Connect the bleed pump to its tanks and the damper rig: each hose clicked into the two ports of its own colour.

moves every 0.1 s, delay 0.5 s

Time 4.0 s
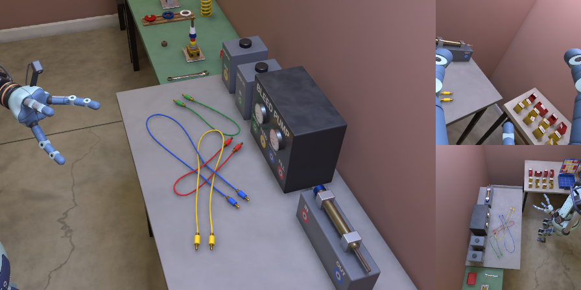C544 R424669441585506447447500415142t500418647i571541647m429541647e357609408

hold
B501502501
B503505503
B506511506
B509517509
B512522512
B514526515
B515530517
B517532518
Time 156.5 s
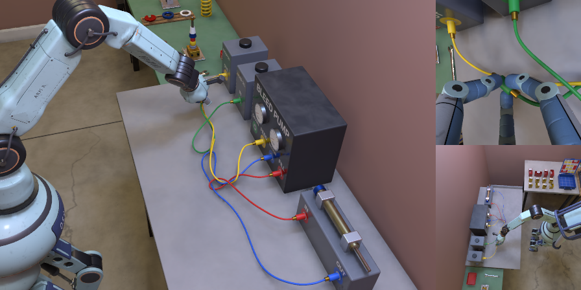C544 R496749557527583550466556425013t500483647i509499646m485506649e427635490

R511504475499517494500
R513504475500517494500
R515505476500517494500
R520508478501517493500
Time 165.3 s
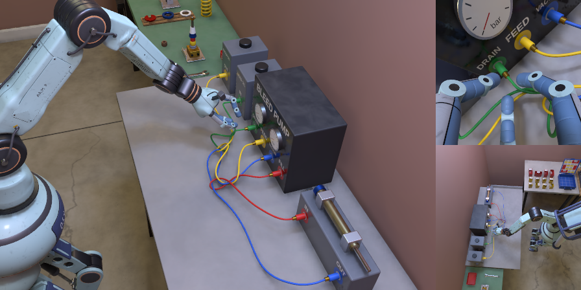C544 R517743529577564499444568452027t500480647i518510647m480511647e426635493

R487491496500499500500
hold
hold
hold
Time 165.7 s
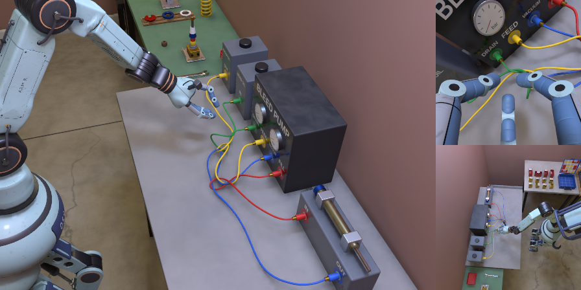C544 R500729524577564503446568450025t500480647i517510647m482510646e411621483

R500500500
hold
hold
hold
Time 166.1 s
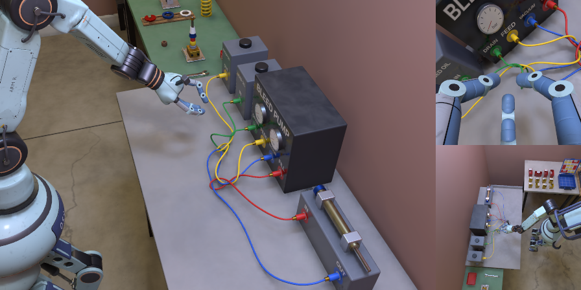C544 R494724522577563504447568449025t500480647i517510647m482510646e404617479

hold
hold
hold
hold
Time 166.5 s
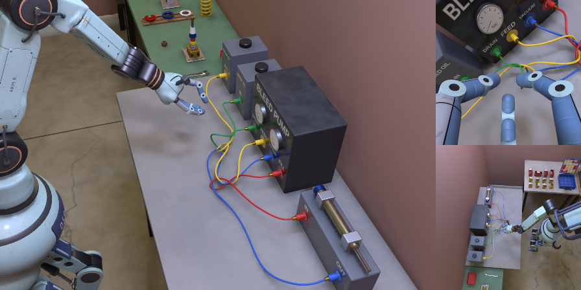C544 R494725522577564504447568449025t500480647i517510647m482510646e405617479

hold
hold
hold
hold
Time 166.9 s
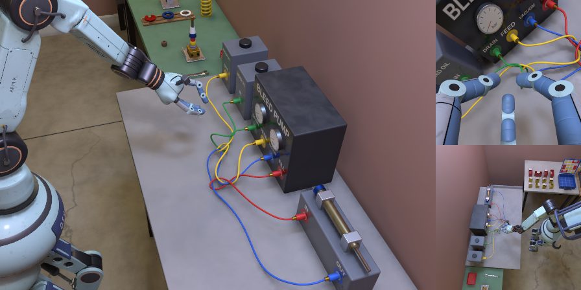C544 R494725522577564504447568449025t500480647i517510647m482510646e405617479

done
